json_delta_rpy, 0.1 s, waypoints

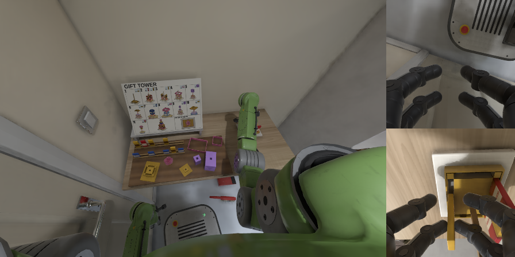R 500 -495 937, -5 -38 -93, 99 -12 0, 30, tips 18 -23 147, 18 23 147, -18 10 147, -18 -10 147. L 196 190 678, 0 0 -100, -98 -20 0, 21, tips 18 18 146, 18 -18 147, -18 -18 147, -18 18 147. Base. Head -14 53. Camera 103 -19 1596, 58 -14 -80, -24 -97 0

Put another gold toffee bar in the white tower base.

{"right": {"position": {"x": -0.5, "y": -2.4, "z": -13.8}, "rotation": {"roll": -0.1, "pitch": -0.1, "yaw": 0.0}, "grip": 0.25, "thumb": {"thumb_x": 0.0, "thumb_y": -0.4, "thumb_z": 0.2}, "index": {"index_x": 0.0, "index_y": 0.3, "index_z": -0.7}, "middle": {"middle_x": 0.0, "middle_y": -8.5, "middle_z": -3.5}, "ring": {"ring_x": 0.0, "ring_y": 7.9, "ring_z": -3.3}}, "left": {"position": {"x": -0.5, "y": 0.4, "z": 0.4}, "rotation": {"roll": -0.1, "pitch": 0.0, "yaw": 0.0}, "thumb": {"thumb_x": 0.0, "thumb_y": 0.8, "thumb_z": 0.5}, "index": {"index_x": 0.0, "index_y": 0.4, "index_z": 0.0}, "middle": {"middle_x": 0.0, "middle_y": 0.4, "middle_z": 0.0}, "ring": {"ring_x": 0.0, "ring_y": -0.4, "ring_z": 0.3}}, "base": {"forward": -0.1, "left": 0.1, "turn_left": 0.0}, "head": {"pan": 0.5, "tilt": 0.0}}
